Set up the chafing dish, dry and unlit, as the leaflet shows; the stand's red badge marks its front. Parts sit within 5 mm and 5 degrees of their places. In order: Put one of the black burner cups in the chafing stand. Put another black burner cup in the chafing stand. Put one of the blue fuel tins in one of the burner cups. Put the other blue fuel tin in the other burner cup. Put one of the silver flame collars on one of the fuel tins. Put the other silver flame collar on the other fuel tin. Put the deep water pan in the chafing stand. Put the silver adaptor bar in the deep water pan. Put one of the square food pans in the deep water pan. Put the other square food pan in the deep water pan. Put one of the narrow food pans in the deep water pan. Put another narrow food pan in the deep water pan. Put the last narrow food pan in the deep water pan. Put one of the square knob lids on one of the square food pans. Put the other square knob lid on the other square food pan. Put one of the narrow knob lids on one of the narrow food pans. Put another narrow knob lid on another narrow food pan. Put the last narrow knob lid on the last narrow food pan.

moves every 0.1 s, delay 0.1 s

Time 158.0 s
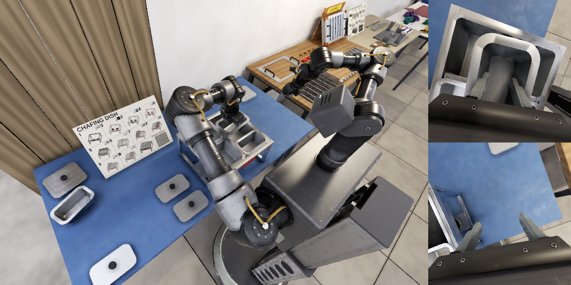C551 R610674473485595527587500549080e680601449 L539684427522595521568500427046e486602365

L503499502500502500500
hold
L499499500
hold
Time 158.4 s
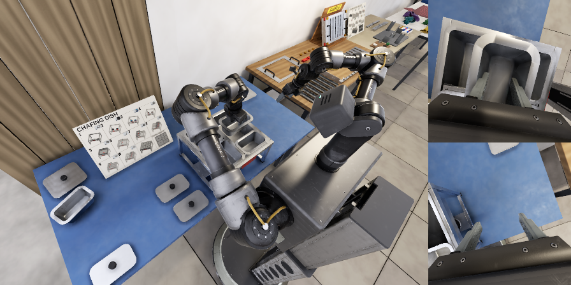C551 R610674473485595527587500549080e680602449 L542684429524595519564500423046e489602368

hold
hold
hold
hold
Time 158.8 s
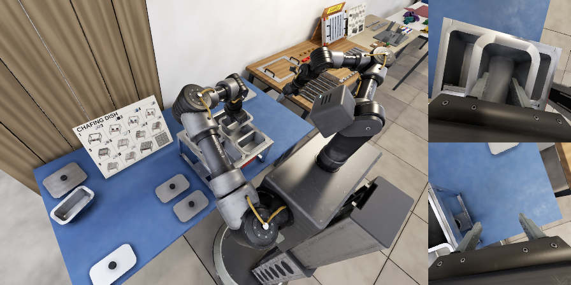C551 R610674473485595527587500549080e680602449 L542684430524595519564500423046e489602368

hold
hold
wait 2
L507502506
L514506512
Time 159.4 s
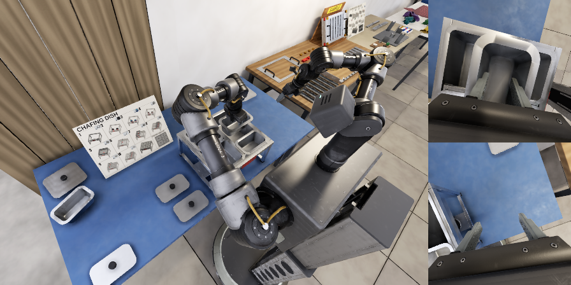C551 R610674473485595527587500549080e680602449 L542684430524595519564500423046e489602368

L517514514
L514522512501500500500
L507530507
L501533502
